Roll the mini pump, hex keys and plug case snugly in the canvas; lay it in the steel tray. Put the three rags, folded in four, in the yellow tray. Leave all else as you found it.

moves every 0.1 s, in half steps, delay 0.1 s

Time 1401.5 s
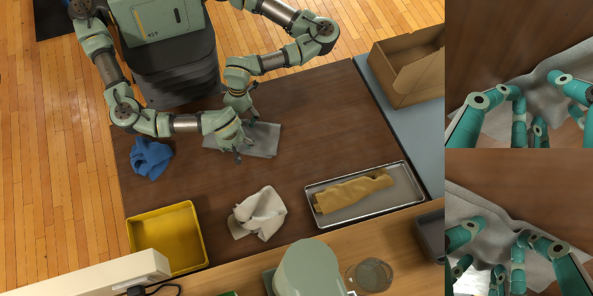C565 R486785385505598519403500522026t500452647i505503646m491504648e413729383 L490785405496598480597500478026t500548647i505497645m492496647e557727446

Rt500509500
hold
hold
hold
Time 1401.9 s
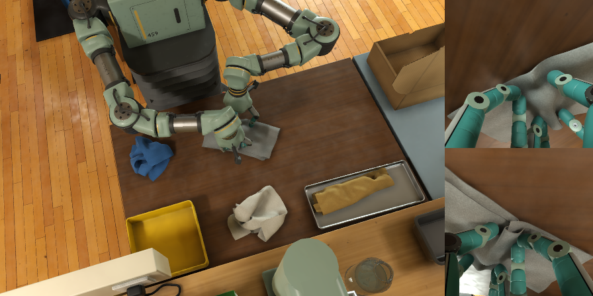C565 R486785385505598519403500522018t500464647i505503646m491504648e413729383 L490785405496598480597500478025t500547647i505497645m492496647e557727446

hold
Lt500486501i497502498m505502496
Lt500492504
L498504502t500488502m505502496
L495506503502500502500t500489502
Lt500486500
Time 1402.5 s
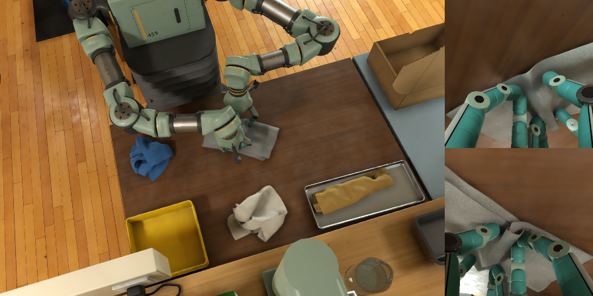C565 R486785385505598519403500522018t500465647i505503646m491504648e413729383 L491785405497598479597498478021t500542650i505499644m493497645e557726445

Lt500485499
Lt500484498
hold
hold
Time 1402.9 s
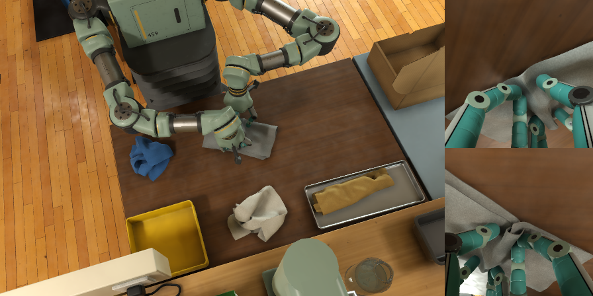C565 R486785385505598519403500522018t500465647i505503646m491504648e413729383 L491785405497598479597498478014t500532650i506499644m493498645e557726445

hold
Rt500511500i497498497m506498496
Rt500509502
Rt500512500m506498496
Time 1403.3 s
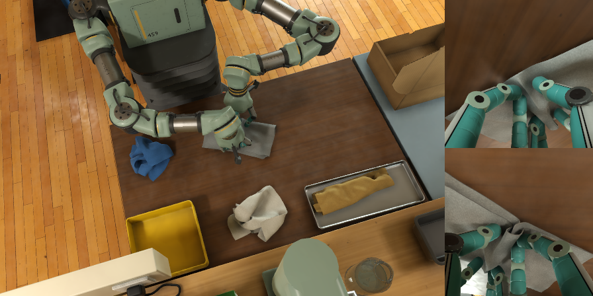C565 R486785385505598519403501522014t500469647i505503645m492503647e413729383 L491785405497598479597498478011t500528649i506499644m493498645e557726445

Rt500514498
Rt500515497m505499497
Rt500515496
Rt500515496
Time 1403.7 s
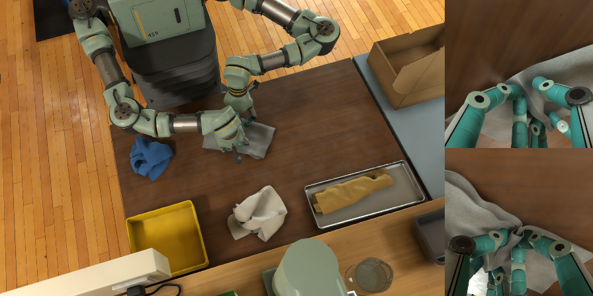C565 R486785385505598519403501522006t500481647i505504645m493503646e413729383 L491785405497598479597498478011t500528649i506499644m493498645e557726445

Rt500515495
Rt500515495
Rt500516494
Rt500516493
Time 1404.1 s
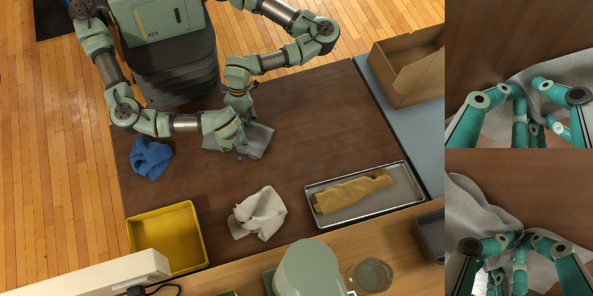C565 R486785385505598519403500522003t500488646i505506645m493506646e413729383 L491785405497598479597498478011t500528649i506499644m493498645e557726445

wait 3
L493506505
L493504505
hold
Lt500493499
Lt500491498
Lt500490498
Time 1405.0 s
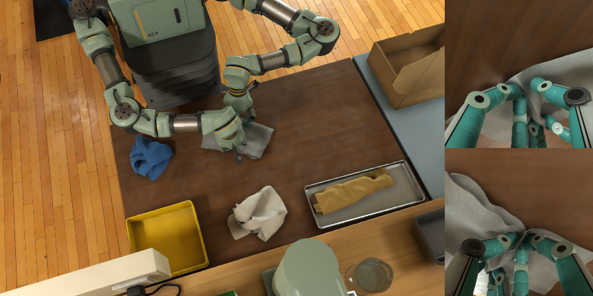C565 R486785385505598519403500522004t500490646i505508645m493508646e413729383 L491785405496598479597499478009t500525649i506499644m493498645e557726445

L495504503t500490498
Lt500490498
Lt500491498
Lt500491497
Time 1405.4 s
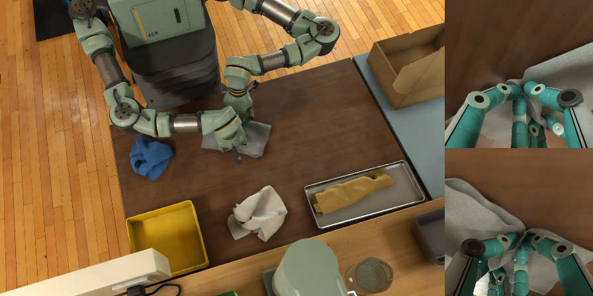C565 R486785385505598519403500522004t500490646i505508645m493508646e413729383 L491785405496598479597499478003t500515647i506498645m493497645e557726445

Lt500490496
Lt500486496
Lt500482491
Lt500482490
hold
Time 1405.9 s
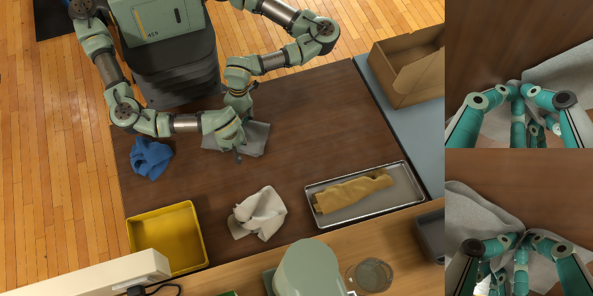C565 R486785385505598519403500522004t500490646i505508645m493508646e413729383 L491785405496598479597500478001t500510647i505495645m494495645e557726446

Lt500483491
Lt500483491
hold
Lt500483490
Lt500483490
Lt500482490
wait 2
R496498501 L497494504
R496490501 L497488504
R496482501 L498480502t500482490
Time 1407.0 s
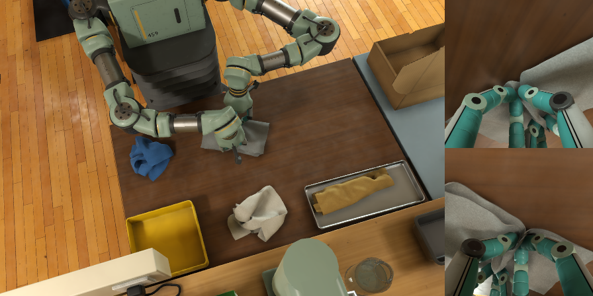C565 R486785385505598519403500522004t500490646i505508645m493508646e413729383 L491785405495598480597500478001t500508647i505493645m494492645e557727446

R498476502 L498476502
R498472502 L498472502
R498472502 L498474502
R497472504 L498474502
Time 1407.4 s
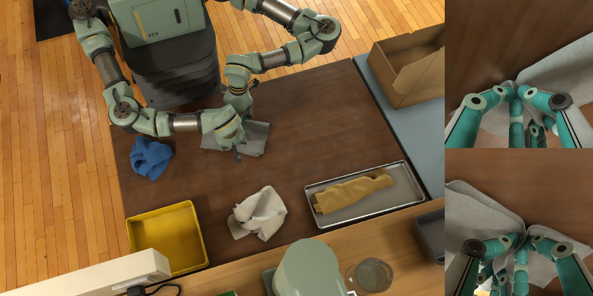C565 R486782385504598519403500523003t500491646i505508645m493508646e413727383 L491782405495598480597500478002t500507647i505492645m493492646e557724445

R498472502 L500474500
R500472502 L500474502
R500472500 L500472500
R498468500500502498500 L498468498500502498500
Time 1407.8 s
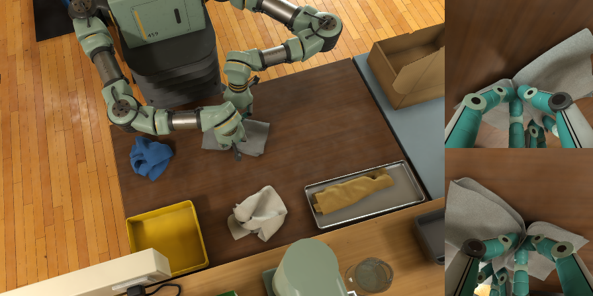C565 R486779385504598519403500522003t500491646i505508645m493508646e413724382 L491778405495598480597500478002t500507647i505492645m493492646e557721445

R494464497500504498500 L497464495
R493460495498506498500 L497460493498504498500
R491456494499506496500 L497458493498506498500
R493456493499508496500 L497456491499506496500
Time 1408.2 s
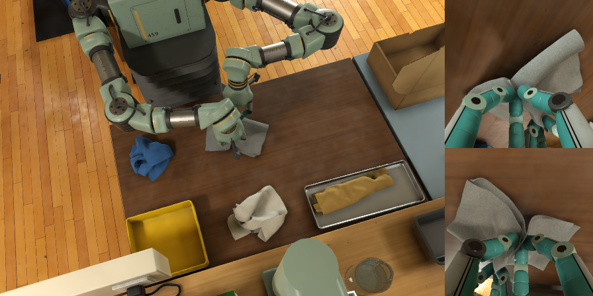C565 R486774384505598519403501524003t500491646i505508645m493508646e413721382 L491773404496598480597499476002t500507647i505492645m493492646e557717444

R493456495 L497456491499506496500
R493456493500508498500 L497456491499506496500
R493456495500508498500 L497456493498506498500
R491456492498508498500 L497456493500506498500e493480493
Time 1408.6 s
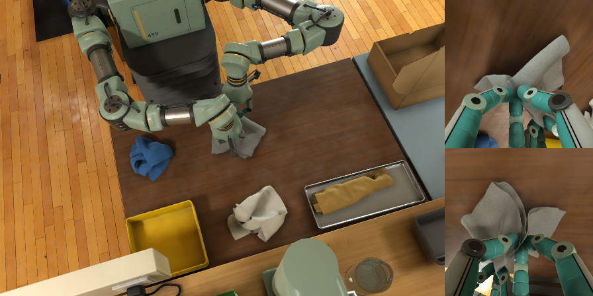C565 R485767383508598519404502528003t500491646i505508645m493508646e411717381 L491767403497598479596497473002t500507647i505492646m493492646e556712443

R491456494499506496500 L497456491500506498500
R491456492499506496500 L497458491499506496500
R491458494499508496500 L497458491499508496500
R489460492499512496500e485470495 L496460489499510496500
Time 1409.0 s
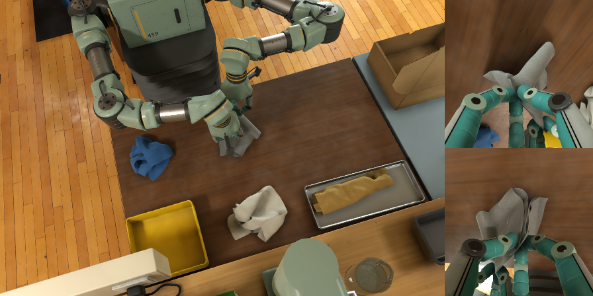C565 R484761382510598518405504532003t500491646i505508645m493508646e409713380 L491761401498598479595496470002t500507647i505492646m493492646e556708443

R486464489499516496500 L496464485499514496500
R484466487499518496500 L495466481497516495500
R482468487497520493500 L495468479497518493500
R482468487497520493500 L495468479497518493500
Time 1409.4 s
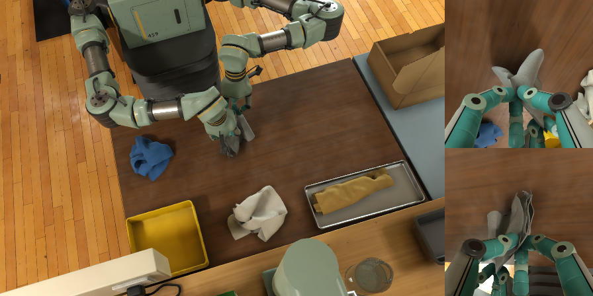C565 R483756380514598516408506539003t500491646i505508645m493508646e406708379 L491756399498598478593494463002t500507647i505492646m493492646e555705441

R480468486497522493500 L493468479497518493500
R480468486497520495500 L493468481497518493500
R480468486497522495500 L493468481497518493500
R482468487497520493500 L495468481497518493500
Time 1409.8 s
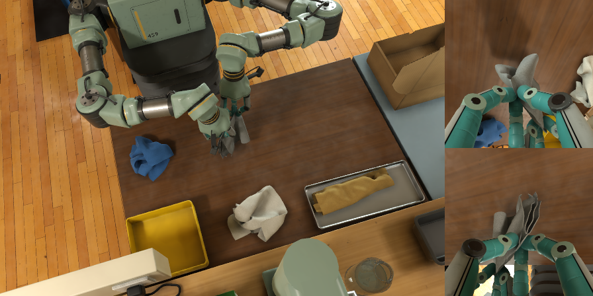C565 R480751377518598512413510549003t500491646i505508645m493508646e401705378 L490751395499597477589490455002t500507647i505492646m493491646e553702440

R482470487497520493500 L495468481497518495500
R485476491499514496500
L495486491
R494492499
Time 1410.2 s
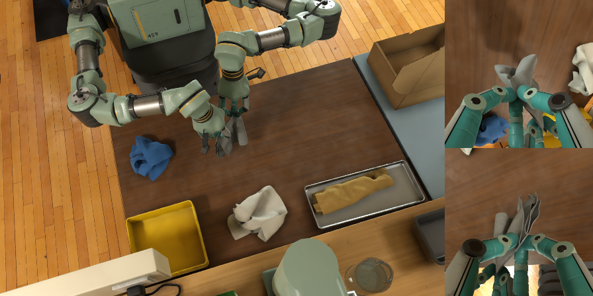C565 R478747375522597509419513557003t500491646i505508645m493508646e396702377 L490747392500597476584487447002t500506647i505492646m493491646e552700438

L498496500
hold
hold
hold
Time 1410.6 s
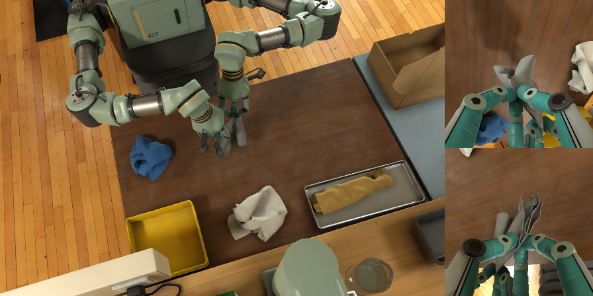C565 R478747375522597509419513558003t500491646i505508645m493508646e396702377 L490747392499597476584487447002t500506647i505491646m493491646e551700438

hold
hold
hold
hold
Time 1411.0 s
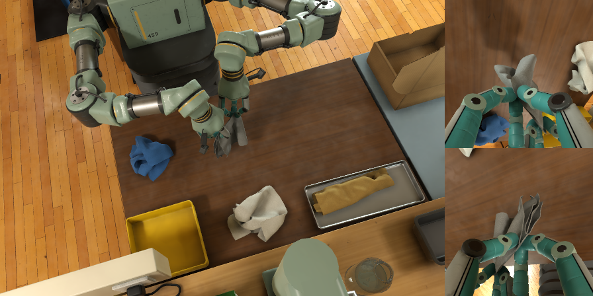C565 R478747375522597509419513558003t500491646i505508645m493508646e396702377 L490747392499597476584487447002t500506647i505491646m493491646e551700438

hold
hold
hold
hold
hold
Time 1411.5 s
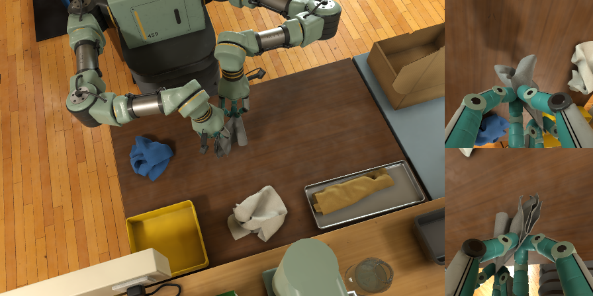C565 R478747375522597509419513558003t500491646i505508645m493508646e396702377 L490747392499597476584487447002t500506647i505491646m493491646e551700438

hold
hold
hold
hold
R488492490497506495500 L490492488497504495500
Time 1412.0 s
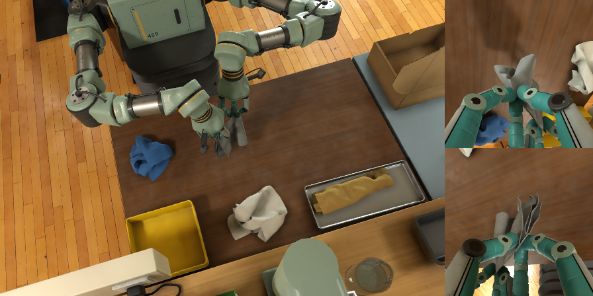C565 R478747375522597509419513558003t500491646i505508645m493508646e396702377 L490747392499597476584487447002t500506647i505491646m493491646e551700438

R477486478495512493500 L482486473495508493500
R467480468493516491500 L476480462493512491500
R464478463491518490500 L471478457491514490500
R462478463491518490500 L471478455491514490500
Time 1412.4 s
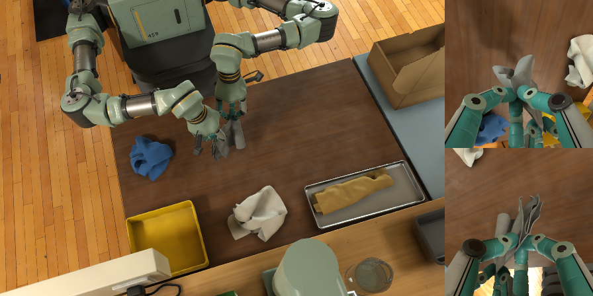C565 R475745371525597505423517562003t500491646i505508645m493508646e392702376 L488745388501596473581483444002t500506647i505491646m493491646e549699435

R464478463491520490500 L473478455491514490500
R464478463491518490500 L475478455491514490500
R464478463491520490500 L473478455491514490500
R464480463491518490500 L473478455491514490500
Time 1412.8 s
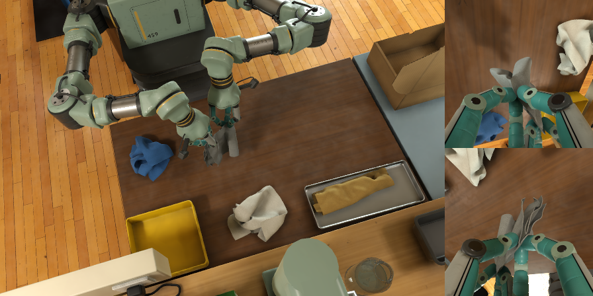C565 R470742365530595498431523568003t500491646i505508645m493508646e385701375 L484742381504595469576477439002t500506647i505491646m493491646e544697430

R464480463491520490500 L473478455491512490500
R464480463491518490500 L473478455489514490500
R464480461491518490500 L473480455489514490500
R464482460491518490500 L471484453489512490500
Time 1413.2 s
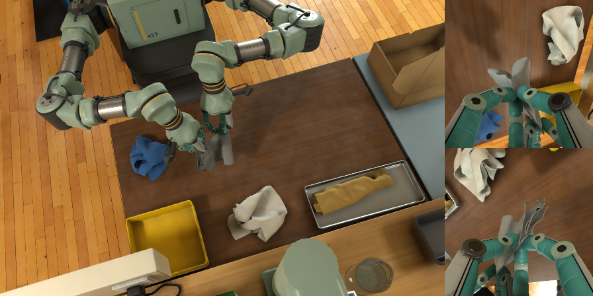C565 R465740359535593491439530574003t500491646i505508645m493508646e377701375 L480739373506593464570470435002t500506647i505491646m493491646e538696426

R463488455491518492500 L468490448489512492500
R461492453489518492500 L467494444489512492500e459528465
R460496451489518494500 L467496442489512494500e457534464
R460496451489516492500 L467496442489512492500e453534464
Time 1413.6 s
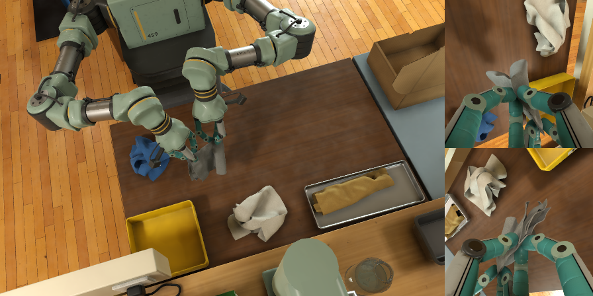C565 R459738352537591483448536577003t500491646i505508645m493508646e371701375 L475738365508591459564464432002t500506647i505491646m493491646e532697421

R460496451489516492500 L467496442489510494500
R460496451489516492500 L465496441489510492500
R460496451489516494500 L465496441489510494500
R460496451489516494500 L465496443489512492500
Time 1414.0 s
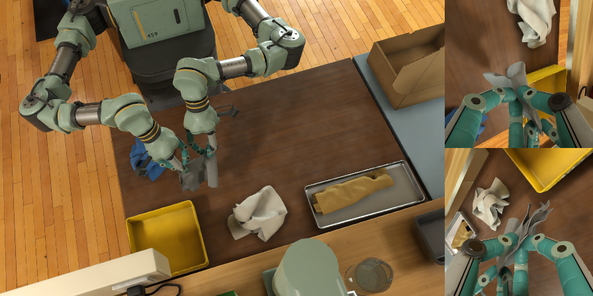C565 R453738344539588474456542579003t500491646i505508645m493508646e365703375 L470738355509588454559458431002t500506647i505491646m493491646e525701416

R462494451489518494500 L467496444487512494500
R462494449489518492500 L467496442487512494500
R462494451489518492500 L467496442487512494500
R462496451489516492500 L467496442489512492500
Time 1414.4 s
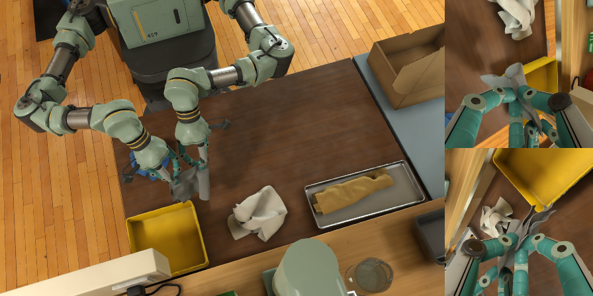C565 R447737335539585466465548580003t500491646i505508645m493508646e360705376 L465737345509585448553452430002t500506647i505491646m493491646e518705412

R462498451489516494500 L469496444489510492500
R466498452489514494500 L470498446489510494500
R469498454488514496500 L474500449488508496500
R473498457490512496500 L478500452488508496500
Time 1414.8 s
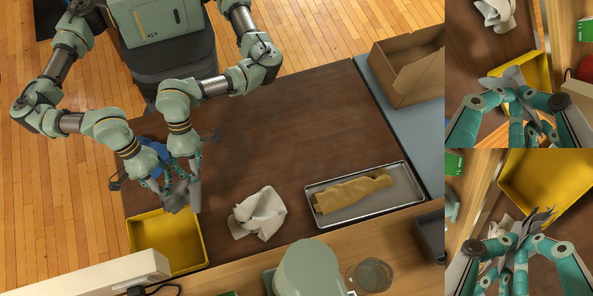C565 R441737327539582458474554580003t500491646i505508645m493508646e355707377 L460737336509582444547447430002t500506647i505491646m493491646e511708409

R474500459490510496500 L479498454490506496500
R474500459490510496500 L479500454490506496500
R474500459490510496500 L477500454490506496500
R474498459490510496500 L477500454490508496500
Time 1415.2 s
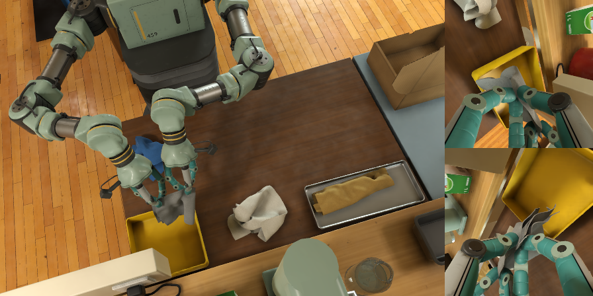C565 R437738320538579452479558579003t500491646i505508645m493508646e353710377 L456737328508579439543442431002t500506647i505491646m493491646e504710407

R476500460490510496500 L479500454490506496500
R476500460490510496500 L479500454490506496500
R476500460490510496500 L479500454490506496500
R474498459492512497500 L479500456490508496500
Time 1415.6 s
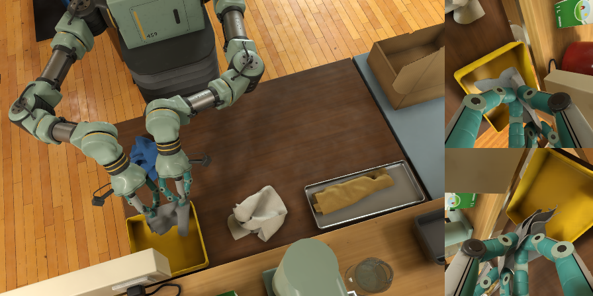C565 R433738313537576446484562577003t500491646i505508645m493508646e352712378 L452738320508576436540439432002t500506647i505491646m493491646e498711405

R474498459492512497500 L477500456490508498500
R476500460492512497500 L479500456490506498500
R476502460490510496500 L479500456490506498500
R483506469492508499500 L486506463492504497500
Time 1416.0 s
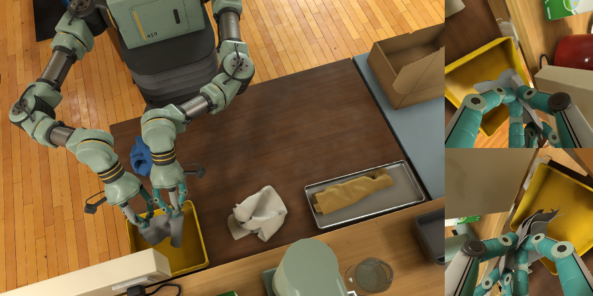C565 R429738306535573441490565575003t500491646i505508645m493508646e351713378 L449738312506573432537435433002t500506647i505491646m493491646e491712404

R488510476494506499500 L490510474492504497500
R495514483 L495516483
R498518488496502499500 L498518488
R498520488496502499500 L500520488496500499500
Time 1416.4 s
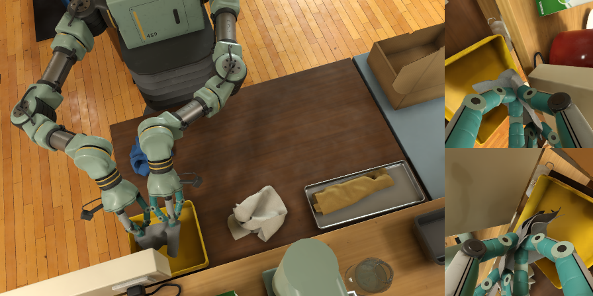C565 R427740302534571438493567574003t500491646i505508645m493508646e351715378 L447740307506571430534432435002t500506647i505491646m493491646e486712404

R498520488496502499500 L498520488
R498518488 L498520488
R498518488496502499500 L498520488496500499500
R498520488 L500520488
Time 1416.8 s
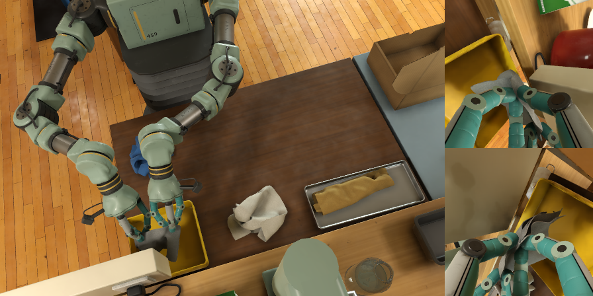C565 R426744299533570437494569573003t500491646i505508645m493508646e351718378 L446744305506570429534432436002t500506647i505491646m493491646e484714404

R500518490 L500518490
R499512494498502500500 L499512494498500500500
L500506498
hold
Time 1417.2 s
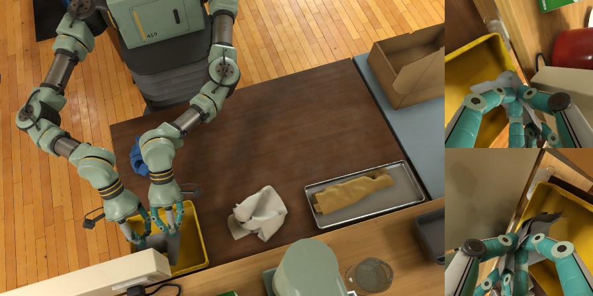C565 R426747297533569436494569572003t500491646i505508645m493508646e352720378 L446747302506569428534431436002t500506647i505491646m493491646e482716404

R502498502
hold
hold
hold
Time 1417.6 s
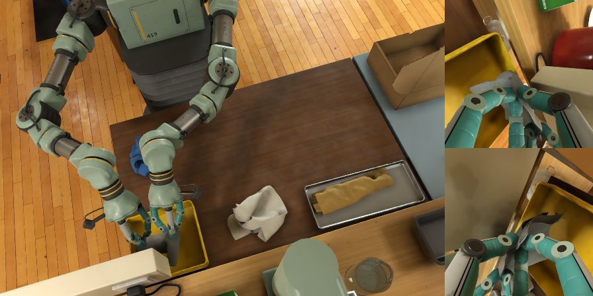C565 R426747297533569436495570572003t500491646i505508645m493508646e352720378 L446747302506569428534430436002t500506647i505491646m493491646e481716404

hold
R503496505 L503496507
R505494505 L505496509
hold
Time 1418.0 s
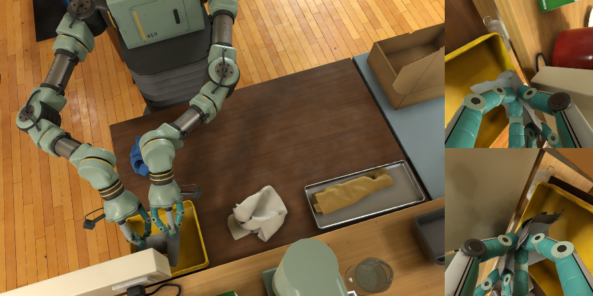C565 R426747297533569436495570572003t500491646i505508645m493508646e352720378 L446747302506569428534430436002t500506647i505491646m493491646e481716404

hold
hold
hold
hold
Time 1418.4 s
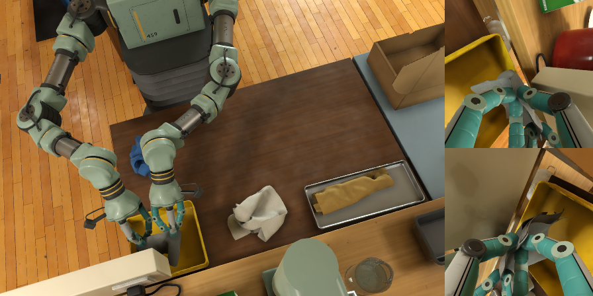C565 R426747297533569436495570572003t500491646i505508645m493508646e352720378 L446747303506569428534431436002t500506647i505491646m493491646e482716404

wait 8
R504502499 L506502499
R510506491 L509506493
R512512488 L512510488498500500500
R513512484 L513512486
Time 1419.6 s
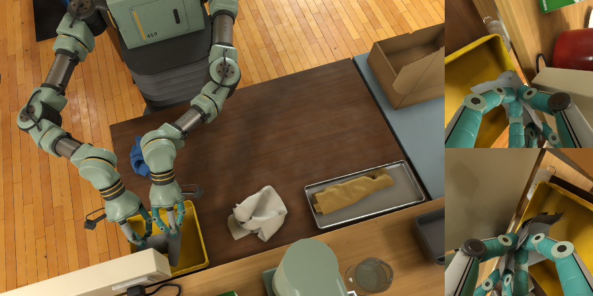C565 R427748296533569436494570572003t500491646i505508645m493508646e353720378 L446748302506569428534431436002t500506647i505491646m493491646e482716404

R513514484498502500500 L513514486
R513512484 L514512486
R513512484 L514512486
R513512484 L514512486498500500500
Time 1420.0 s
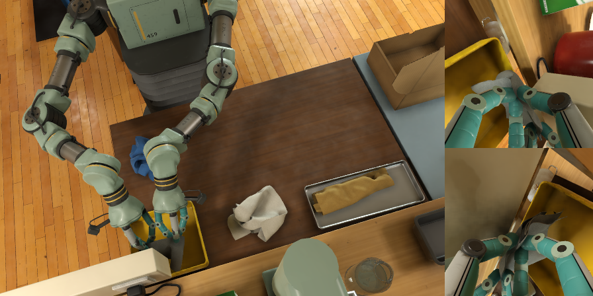C565 R428750293533569435495570572003t500491646i505508645m493508646e356722377 L448750299506568427533430437002t500506647i505491646m493491646e480717404

R513512484498500500500 L513512486
R513512486 L512514488
R510512491 L511514494498498500500
R507514497 L506512501
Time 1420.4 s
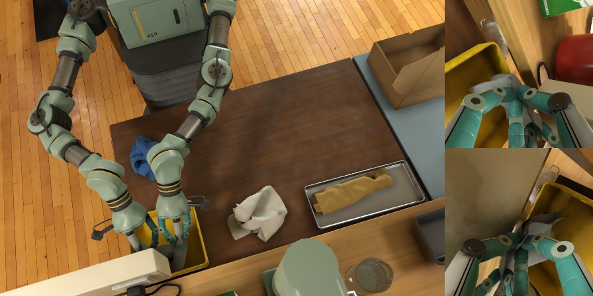C565 R430753290533568435495570571003t500491646i505508645m493508646e359723376 L450753296505568427533430437002t500506647i505491646m493491646e476717404

R504514501 L505514505
R504514503 L505514507
R503514505 L503514509
R503512505 L502514511
